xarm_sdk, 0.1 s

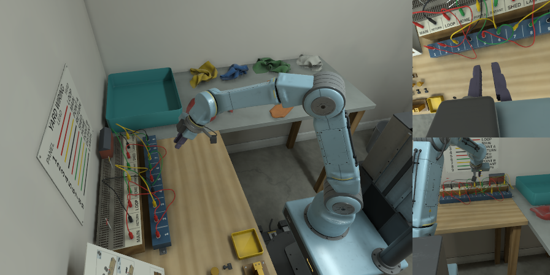R 588 -239 216, 58 2 -81, 3 -100 0, 17. Base. Camera 622 409 865, -15 -71 -69, -98 20 0
arm.set_servo_cartesian([587.9, -238.6, 216.1, -179.8, -35.6, 1.4])
arm.set_gripper_position(206)
base.move(0.0, 0.0, 0.0)

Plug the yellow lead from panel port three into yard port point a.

arm.set_servo_cartesian([585.7, -238.8, 216.8, -179.7, -35.4, 1.4])
